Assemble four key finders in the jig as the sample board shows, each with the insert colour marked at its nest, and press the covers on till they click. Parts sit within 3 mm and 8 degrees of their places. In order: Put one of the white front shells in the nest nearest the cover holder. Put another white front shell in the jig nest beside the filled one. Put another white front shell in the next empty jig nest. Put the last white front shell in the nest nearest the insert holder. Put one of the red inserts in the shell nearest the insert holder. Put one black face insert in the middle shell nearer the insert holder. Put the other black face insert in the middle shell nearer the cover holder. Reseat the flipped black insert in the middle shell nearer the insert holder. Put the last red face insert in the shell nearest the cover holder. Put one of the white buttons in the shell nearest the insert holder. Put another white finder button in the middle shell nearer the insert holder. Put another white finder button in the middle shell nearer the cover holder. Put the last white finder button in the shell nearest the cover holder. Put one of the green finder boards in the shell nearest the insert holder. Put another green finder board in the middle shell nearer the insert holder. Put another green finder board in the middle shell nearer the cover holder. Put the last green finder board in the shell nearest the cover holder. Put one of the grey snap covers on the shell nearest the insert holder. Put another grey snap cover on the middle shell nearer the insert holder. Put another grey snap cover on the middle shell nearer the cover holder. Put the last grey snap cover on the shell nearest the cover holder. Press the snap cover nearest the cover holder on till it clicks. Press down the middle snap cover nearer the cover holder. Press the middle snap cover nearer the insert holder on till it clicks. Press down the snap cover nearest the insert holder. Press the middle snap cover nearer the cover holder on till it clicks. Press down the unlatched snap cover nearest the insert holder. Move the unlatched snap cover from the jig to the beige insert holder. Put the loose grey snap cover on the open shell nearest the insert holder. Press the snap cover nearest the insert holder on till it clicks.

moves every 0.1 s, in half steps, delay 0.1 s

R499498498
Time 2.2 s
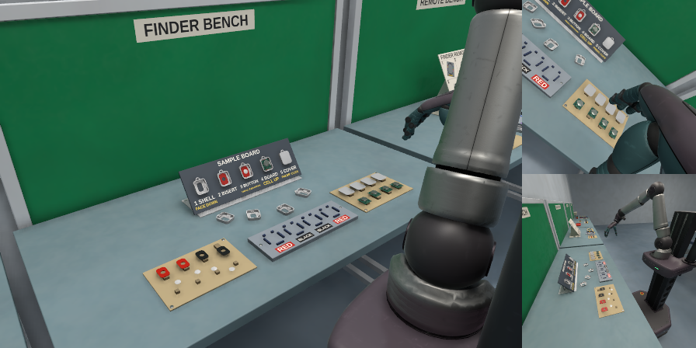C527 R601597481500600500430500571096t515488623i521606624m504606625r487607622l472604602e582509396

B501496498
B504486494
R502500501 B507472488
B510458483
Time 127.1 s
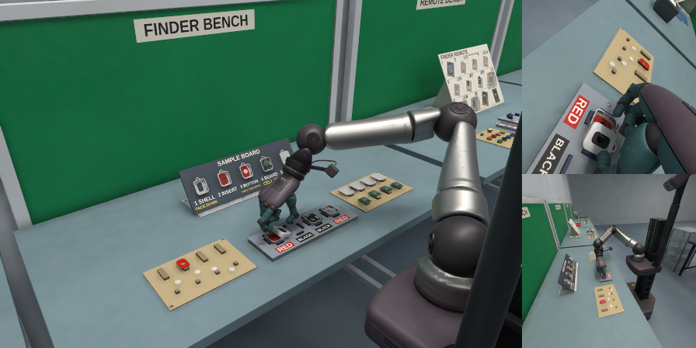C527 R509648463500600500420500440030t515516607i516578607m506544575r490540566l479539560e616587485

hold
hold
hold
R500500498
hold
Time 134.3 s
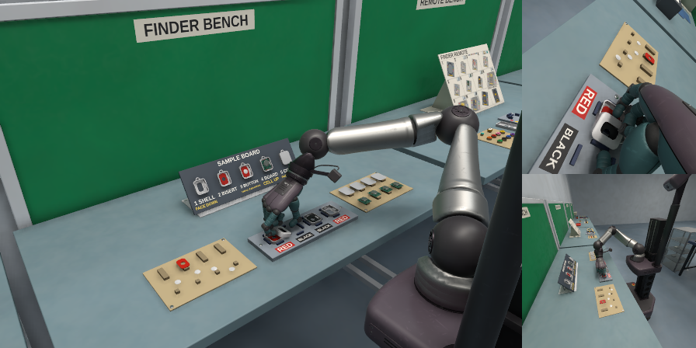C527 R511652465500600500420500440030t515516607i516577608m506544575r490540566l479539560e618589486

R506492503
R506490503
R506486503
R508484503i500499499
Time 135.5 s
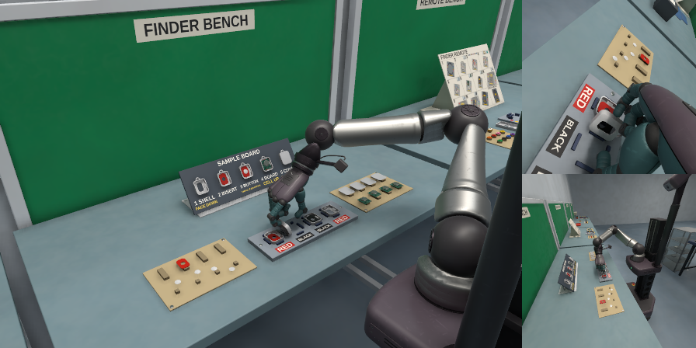C527 R515646468500600500420500440030t515516607i516577607m506544575r490540566l479539560e623588484

hold
Ri500501501
Ri500501500
hold
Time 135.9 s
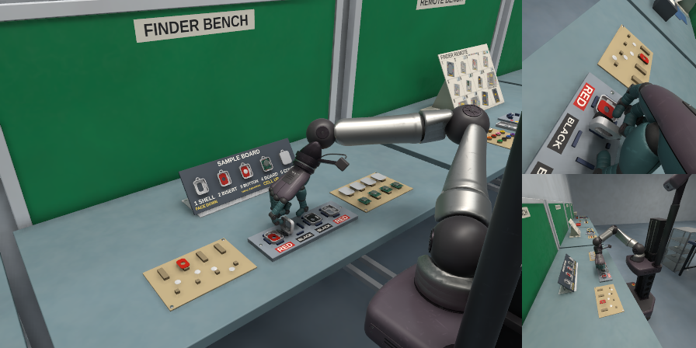C527 R515646468500600500420500440029t515516607i516577608m506544575r490540566l479539560e623588484

hold
hold
hold
hold
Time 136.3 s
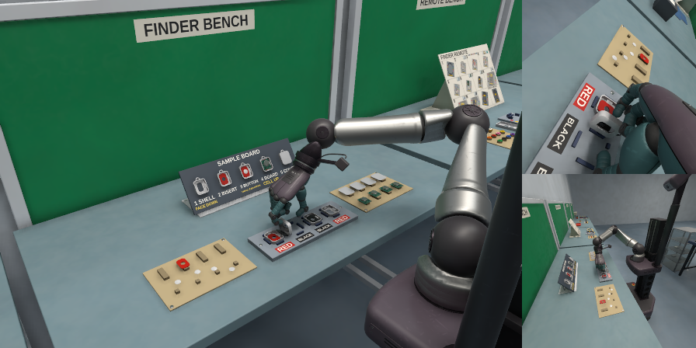C527 R515646468500600500420500440030t515516607i516578608m506544575r490540566l479539560e623588484

R504498501
R508498503
R509498506
R511498506
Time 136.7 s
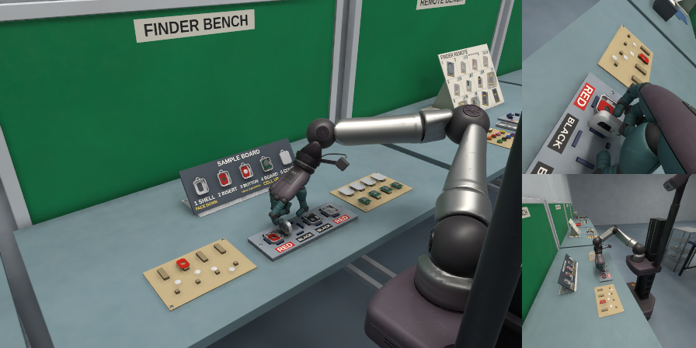C527 R515646468500600500420500440030t515516607i516578608m506544575r490540566l479539560e623588483

R511496506
R511496506
R509498506e510508500
R509498506e508510501
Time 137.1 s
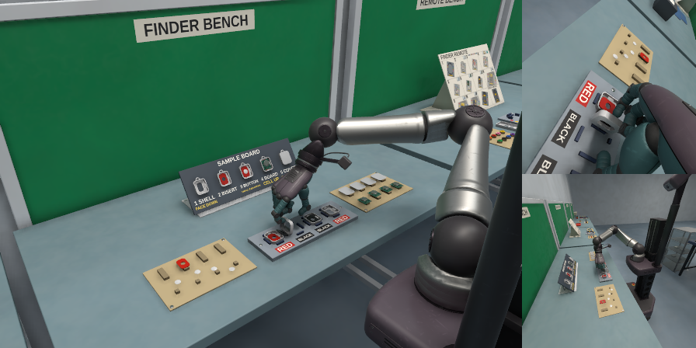C527 R517645469500600500420500440030t515516607i516578608m506544575r490540566l479539560e625588483

R507500505
R508498503
R508500503
R508500503
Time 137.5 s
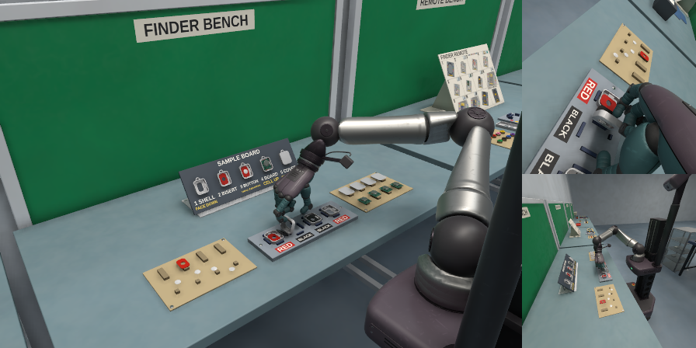C527 R518645470500600500420500440030t515516607i516578608m506544575r490540566l479539560e626590483

hold
hold
hold
hold
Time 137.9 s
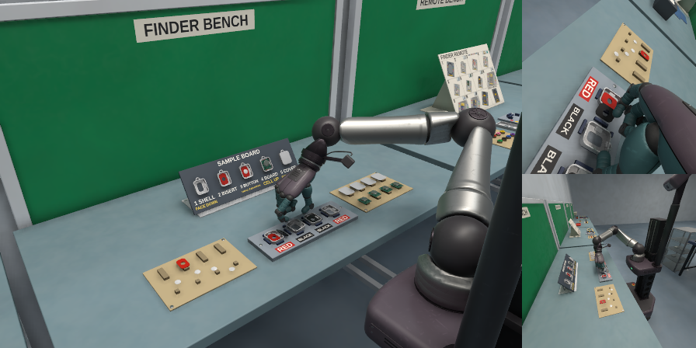C527 R519645471500600500420500440030t515516607i516578608m506544575r490540566l479539560e627590483

R502504498i500499499
R503512496t500503500i500496499m500500498r500500498l500500499
R503522496t501500500i500499500m500500499r500500499l500500499
R503528496t500503500i500498500m500500499r500500499
R502530498t501501499i500500501m500500501r500500501l500500501
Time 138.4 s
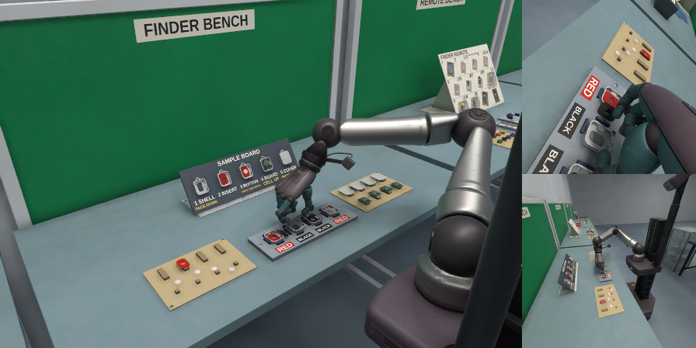C527 R519647471500600500420500440027t516517607i516575607m506544573r490540565l479539559e627590483

R500528498
R500520498
R499510496
R497504495
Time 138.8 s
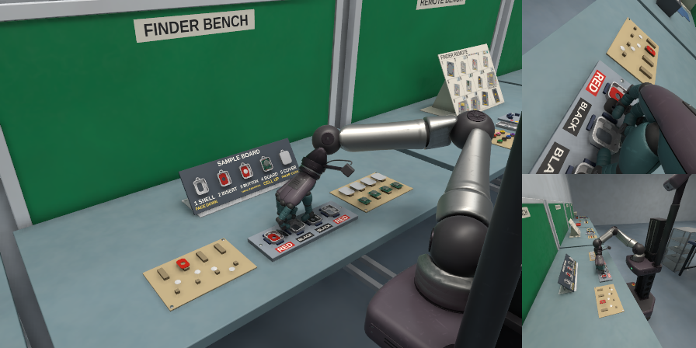C527 R519652471500600500420500440026t517518606i516575608m506544574r490540566l479539560e627592484

R495500493
R493500493
R491500493
R493500493
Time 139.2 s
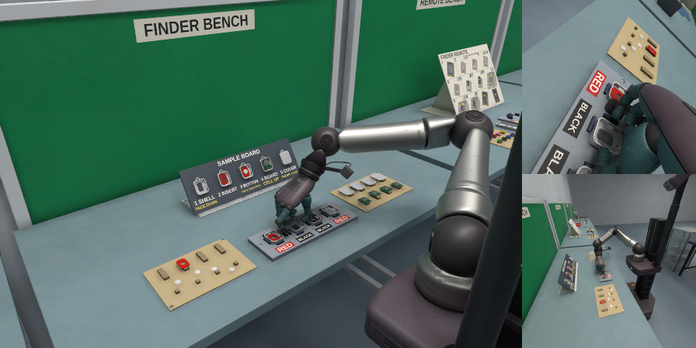C527 R519652470500600500420500440026t517518606i516575608m506544574r490540566l479539560e626592484

R493498493
R497498495
hold
R502498500
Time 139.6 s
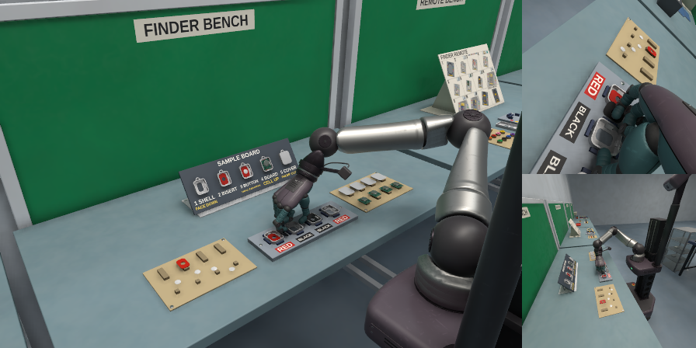C527 R517652469500600500420500440026t517518606i516575608m506544574r490540566l479539560e625591484

R504496501
R506488501
R504482501
hold
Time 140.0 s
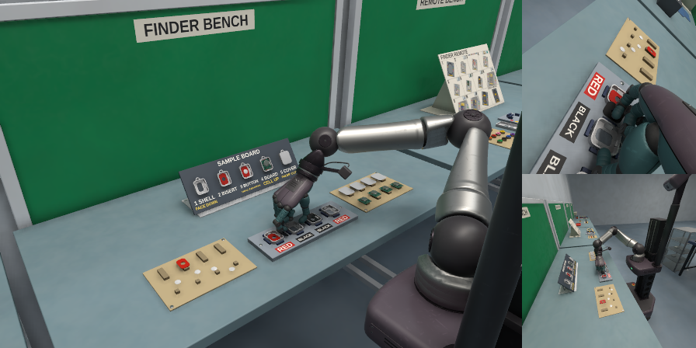C527 R518652469500600500420500440026t517518606i516575608m506544574r490540566l479539560e625591484

R500490498
hold
hold
hold
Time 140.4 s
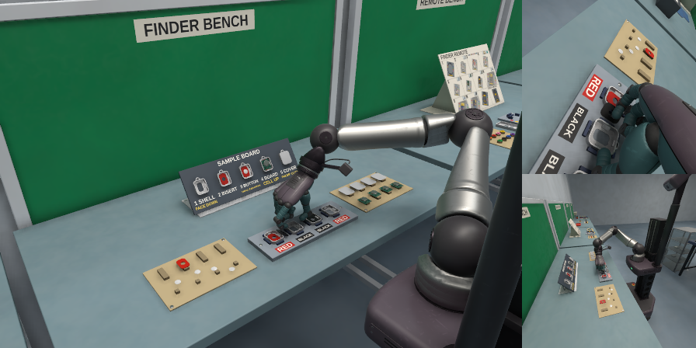C527 R518650470500600500420500440026t517518606i516575608m506544574r490540566l479539560e625591484

R500494500495496507500
R498490500490490513500
R494484497483486520500
R491480494478482523500
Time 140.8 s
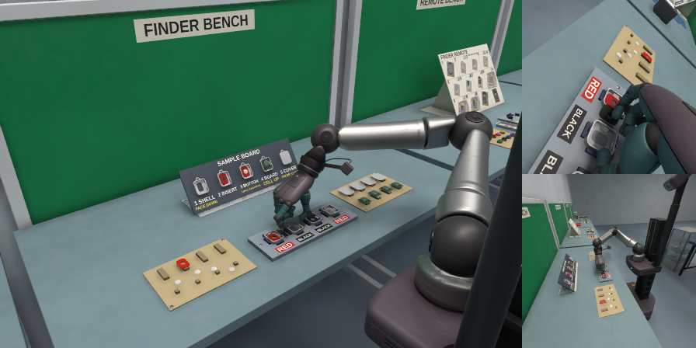C527 R517649469496600497421495438026t517518606i516575608m506544574r490540566l479539560e626593484

R483474489476480525500e501584522
R478472486476478527500
R476472486476478527500
R478476486476478527500
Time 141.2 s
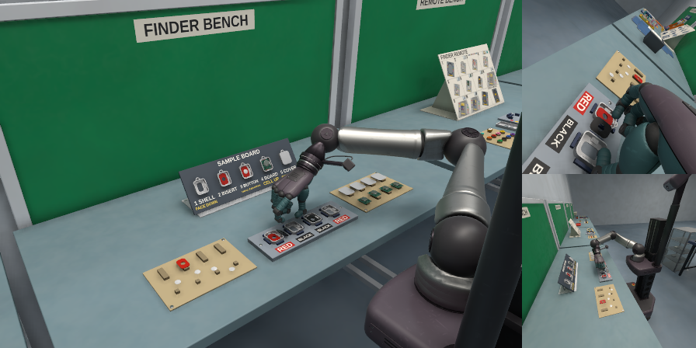C527 R514645468484597483430477432026t517518606i516575608m506544574r490540566l479539560e627605487

R483482489476480523500
R487488494478484521500
R493492495486488514500
hold
